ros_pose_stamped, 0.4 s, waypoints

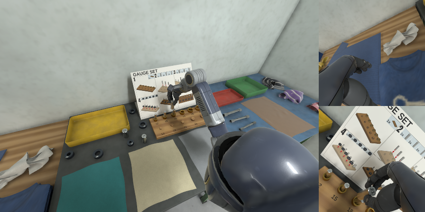R 511 -420 147, 0 1 -100, 100 -10 0, 12, tips 15 33 124, 24 60 126, 6 60 125, -10 43 56, -22 42 51. L 372 441 223, 0 0 -100, -98 -21 0, 96, tips 15 12 123, 21 -106 124, 4 -106 125, -13 -107 122, -28 -104 102. Base. Head -34 41. Camera 102 -47 601, 62 -42 -66, -56 -83 0
right_pose: {position: {x: 0.5105, y: -0.4203, z: 0.1465}, orientation: {x: -0.741, y: -0.672, z: -0.005, w: 0.005}}
right_gripper: {position: 0.0117}
right_thumb: {thumb_x: 0.0153, thumb_y: 0.0333, thumb_z: 0.1243}
right_index: {index_x: 0.0245, index_y: 0.0599, index_z: 0.1256}
right_middle: {middle_x: 0.0056, middle_y: 0.0601, middle_z: 0.1251}
right_ring: {ring_x: -0.0105, ring_y: 0.0429, ring_z: 0.0557}
right_little: {little_x: -0.0219, little_y: 0.0418, little_z: 0.0506}
left_pose: {position: {x: 0.3716, y: 0.4413, z: 0.2226}, orientation: {x: 0.777, y: -0.630, z: 0.000, w: 0.001}}
left_gripper: {position: 0.0960}
left_thumb: {thumb_x: 0.0151, thumb_y: 0.0120, thumb_z: 0.1231}
left_index: {index_x: 0.0211, index_y: -0.1057, index_z: 0.1242}
left_middle: {middle_x: 0.0040, middle_y: -0.1062, middle_z: 0.1253}
left_ring: {ring_x: -0.0125, ring_y: -0.1069, ring_z: 0.1215}
left_little: {little_x: -0.0281, little_y: -0.1044, little_z: 0.1022}
base: {forward: 0.0000, left: 0.0000, turn_left: 0.000}
head: {pan: -0.597, tilt: 0.723}

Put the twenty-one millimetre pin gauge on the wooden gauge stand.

right_pose: {position: {x: 0.4995, y: -0.4868, z: 0.1419}, orientation: {x: -0.781, y: -0.625, z: -0.001, w: 0.002}}
right_gripper: {position: 0.0000}
right_thumb: {thumb_x: 0.0185, thumb_y: 0.0609, thumb_z: 0.1128}
right_index: {index_x: 0.0205, index_y: 0.0449, index_z: 0.1196}
right_middle: {middle_x: 0.0055, middle_y: 0.0471, middle_z: 0.1189}
right_ring: {ring_x: -0.0107, ring_y: 0.0431, ring_z: 0.0553}
right_little: {little_x: -0.0212, little_y: 0.0410, little_z: 0.0512}
base: {forward: -0.0002, left: 0.0002, turn_left: 0.000}
